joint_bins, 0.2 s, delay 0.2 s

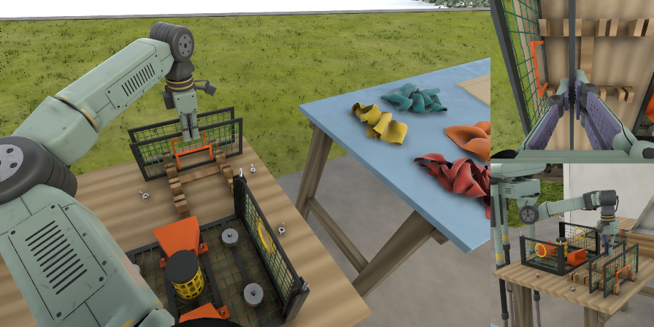R joints -31 102 80 83 81 100 37, 791 -111 147, 4 0 -100, -100 1 -4, 6. Torso joints 617. Base. Head -24 44. Camera 231 -33 550, 66 -29 -69, -41 -91 0

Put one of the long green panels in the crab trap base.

126 138 119 126 119 138 129 0 128 128 128 128 128 128
